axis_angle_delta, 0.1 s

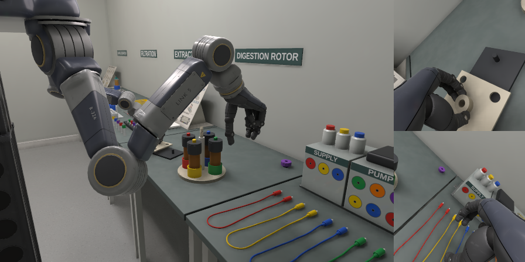R 451 -380 1033, 0 0 -100, 99 15 0, 57, tips 15 10 124, 24 83 125, 6 83 125, -10 40 66, -21 39 60. L 464 281 822, 0 0 -100, -99 13 0, 23, tips 15 -28 124, 25 -67 125, 7 -66 124, -10 -42 56, -22 -41 51. Base. Camera 27 -891 1245, 48 83 -29, 87 -50 -1

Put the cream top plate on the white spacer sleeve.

right position: 0.0 0.0 0.0; gripper: 5.7; thumb: 0.0 0.0 0.0; index: 0.1 0.0 0.0; middle: 0.0 0.0 0.0; ring: 0.0 0.0 0.0; little: 0.0 0.0 0.0
left position: 0.0 0.0 -0.1; gripper: 0.8; thumb: 0.3 -2.5 -0.9; index: -0.3 1.4 -0.4; middle: 0.0 1.1 -0.4; ring: -0.1 -0.1 0.0; little: 0.0 0.0 0.0
base: 0.0 0.0 0.0
